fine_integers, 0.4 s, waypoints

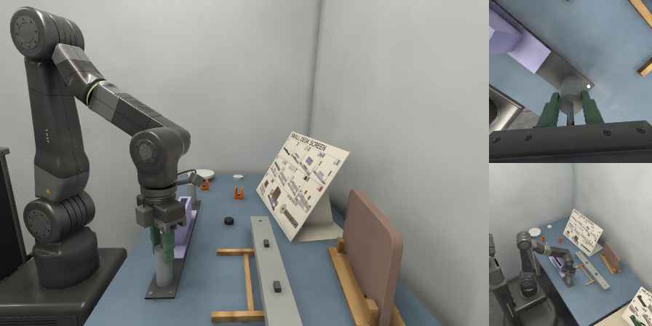R 369 -168 81, 0 0 -100, 71 -70 0, 32. Base. Camera 507 -652 405, 6 97 -25, 100 -6 3
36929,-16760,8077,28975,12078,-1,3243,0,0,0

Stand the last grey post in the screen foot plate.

36875,-16745,7903,28977,12103,4,4843,17,18,-1
